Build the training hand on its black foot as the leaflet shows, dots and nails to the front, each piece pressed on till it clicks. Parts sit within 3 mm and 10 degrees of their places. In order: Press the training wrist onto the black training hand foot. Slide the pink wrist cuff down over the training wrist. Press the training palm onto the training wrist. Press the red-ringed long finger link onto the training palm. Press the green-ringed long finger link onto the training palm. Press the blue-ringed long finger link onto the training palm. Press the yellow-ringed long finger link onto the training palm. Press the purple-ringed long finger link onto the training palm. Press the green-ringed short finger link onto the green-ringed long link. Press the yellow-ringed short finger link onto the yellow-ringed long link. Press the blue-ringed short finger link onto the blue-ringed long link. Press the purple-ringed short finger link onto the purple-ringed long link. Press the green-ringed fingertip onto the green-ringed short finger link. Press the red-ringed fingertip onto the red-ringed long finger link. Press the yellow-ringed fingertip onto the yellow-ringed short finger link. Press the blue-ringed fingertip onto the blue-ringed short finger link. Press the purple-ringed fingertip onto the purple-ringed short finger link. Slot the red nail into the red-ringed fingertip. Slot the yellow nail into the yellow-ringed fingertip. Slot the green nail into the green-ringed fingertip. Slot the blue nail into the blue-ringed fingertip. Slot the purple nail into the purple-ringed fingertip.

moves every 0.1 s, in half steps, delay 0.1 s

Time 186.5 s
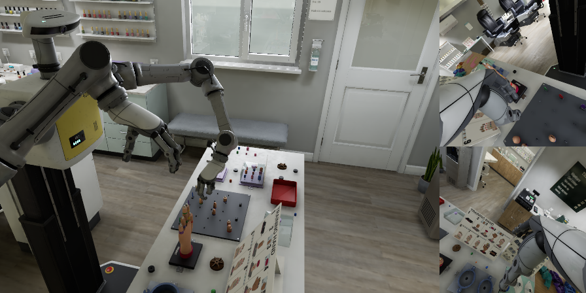C529 R460592400500600500597500476104t509490633i525612635m507613635r489613631e391578342 L488693499500600501555499583024t515469634i525429635m507429635r489457571e477590578

L529538561499426498500
L528538559499426498500
L528538559499426498500
L528538559499426496500
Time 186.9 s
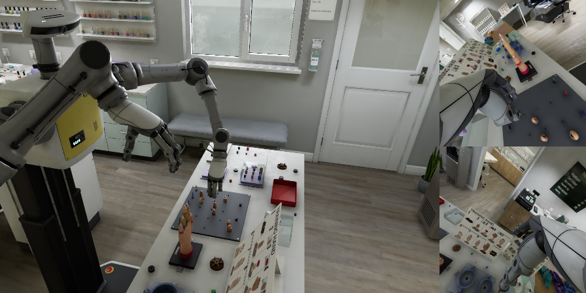C529 R460592401500600500597500476104t509490633i525612635m507613635r489613631e391578342 L496702512499600501499499600024t515469634i525429635m507429635r489457571e468595596

L528536559499426496500
L528536559499426498500
L528538559499426498500
L528538557499428498500
